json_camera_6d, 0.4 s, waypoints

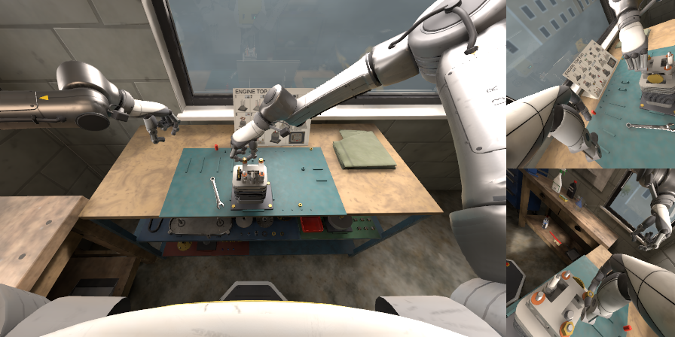R -33 -31 620, -3 65 76, -97 17 -18, 2, tips 17 37 122, 19 63 123, 7 47 78, -10 43 69. L -286 -106 571, 0 64 77, -58 62 -52, 13, tips 16 -30 123, 18 -72 124, 7 -47 80, -11 -44 71. Base. Head 0 50. Camera 668, 0 -64 -77
{"right": {"position": [-0.033, -0.031, 0.620], "rotation": [0.246, 0.743, -0.622, -0.969, 0.166, -0.184], "gripper": 0.002, "thumb": [0.017, 0.037, 0.122], "index": [0.019, 0.063, 0.123], "middle": [0.007, 0.047, 0.078], "ring": [-0.010, 0.043, 0.069]}, "left": {"position": [-0.286, -0.106, 0.571], "rotation": [0.814, 0.445, -0.373, -0.580, 0.624, -0.523], "gripper": 0.013, "thumb": [0.016, -0.030, 0.123], "index": [0.018, -0.072, 0.124], "middle": [0.007, -0.047, 0.080], "ring": [-0.011, -0.044, 0.071]}, "base": [0.000, 0.000, 0.000], "head": [-0.001, 0.873]}

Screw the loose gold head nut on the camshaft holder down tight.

{"right": {"position": [-0.032, -0.031, 0.619], "rotation": [-0.539, 0.649, -0.536, -0.841, -0.441, 0.313], "gripper": 0.000, "thumb": [0.018, 0.045, 0.119], "index": [0.020, 0.056, 0.120], "middle": [0.007, 0.047, 0.073], "ring": [-0.010, 0.043, 0.065]}, "left": {"position": [-0.286, -0.106, 0.569], "rotation": [0.814, 0.446, -0.372, -0.580, 0.624, -0.523], "gripper": 0.013, "thumb": [0.016, -0.030, 0.123], "index": [0.018, -0.072, 0.124], "middle": [0.007, -0.047, 0.080], "ring": [-0.011, -0.044, 0.071]}, "base": [0.000, 0.000, 0.000], "head": [-0.001, 0.873]}
